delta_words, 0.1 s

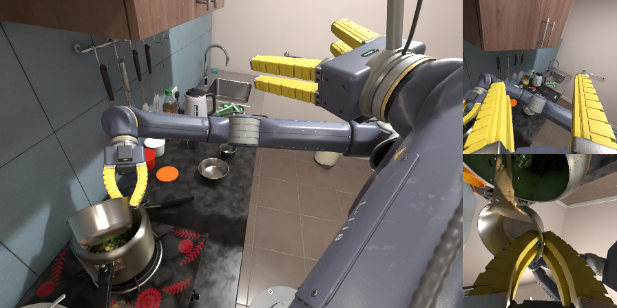R -200 443 313, 27 46 -85, 92 13 37, 1. L 108 78 354, -37 7 93, 86 -35 37, 110. Camera 782, 6 63 78, 100 -10 0

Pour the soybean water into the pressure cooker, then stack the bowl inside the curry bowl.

R left 1 up 1 away 1 tipnear 1 tipright 1 close 1 L right 0 open 1
